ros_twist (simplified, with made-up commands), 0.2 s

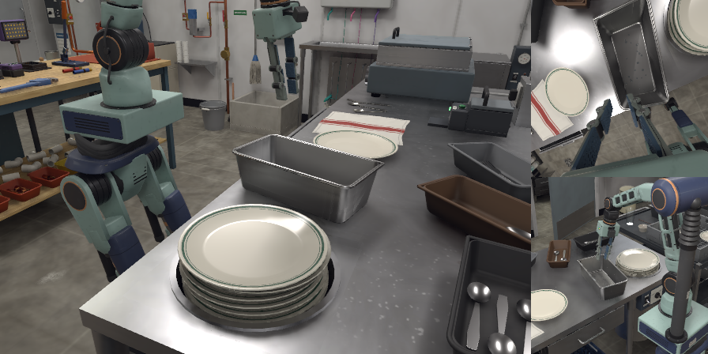R 488 18 242, 12 15 -98, -29 -94 -18, 34. Camera 796 -872 445, -34 84 -42, 93 38 1

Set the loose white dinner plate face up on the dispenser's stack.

twist: {linear: {x: 0.022, y: 0.179, z: -0.053}, angular: {x: 0.29, y: -0.23, z: -0.58}}
gripper: {position: 0.028}
